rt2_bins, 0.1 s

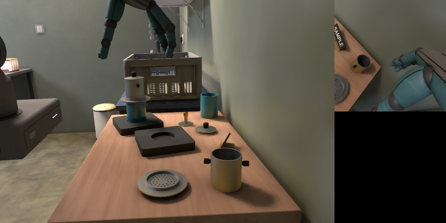R 441 -239 263, 0 0 -100, 100 0 0, 81, tips 13 -10 103, 18 89 104, 3 90 105. Base. Camera 457 -654 282, 7 96 -27, 100 -8 -3

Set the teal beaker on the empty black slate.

0 134 140 125 128 128 131 8 128 128 128 128 127 128 128 128 128 128 128 128
